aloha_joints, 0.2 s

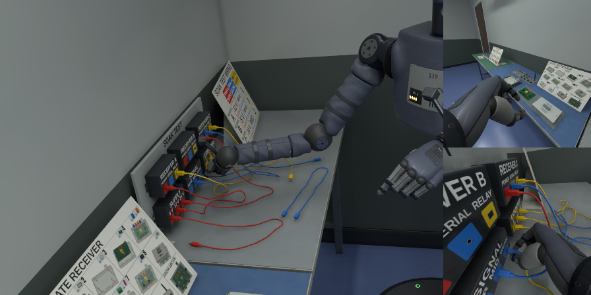R joints 33 16 14 57 -47 -81 137, 563 -600 62, 45 -50 -74, -75 -66 -1, 0, tips 15 36 124, 16 57 126, 6 45 63, -10 43 56, -22 42 51. L joints 31 25 14 128 39 -98 47, 532 278 385, 41 -52 -74, -89 -40 -21, 11, tips 15 -28 124, 15 -65 126, 6 -43 74, -10 -40 66, -22 -39 59. Torso joints 758. Base. Camera 1181 954 953, -37 -82 -43, -87 47 -15
[0.536, 0.431, 0.238, 2.241, 0.674, -1.714, 0.824, 0.11, 0.015, -0.028, 0.124, 0.015, -0.065, 0.126, 0.006, -0.043, 0.074, -0.010, -0.040, 0.066, -0.022, -0.039, 0.059, 0.573, 0.276, 0.242, 0.995, -0.812, -1.420, 2.386, 0.00, 0.015, 0.036, 0.124, 0.016, 0.057, 0.126, 0.006, 0.045, 0.063, -0.010, 0.043, 0.056, -0.022, 0.042, 0.051, 0.758, 0.000, 0.000, 0.000]

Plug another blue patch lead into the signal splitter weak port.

[0.541, 0.430, 0.229, 2.238, 0.667, -1.714, 0.826, 0.11, 0.015, -0.028, 0.124, 0.015, -0.064, 0.126, 0.006, -0.043, 0.074, -0.010, -0.040, 0.066, -0.022, -0.039, 0.059, 0.596, 0.285, 0.245, 0.954, -0.808, -1.395, 2.400, 0.00, 0.022, 0.067, 0.110, 0.022, 0.026, 0.110, 0.006, 0.045, 0.063, -0.010, 0.043, 0.056, -0.021, 0.042, 0.051, 0.758, 0.000, 0.000, 0.000]
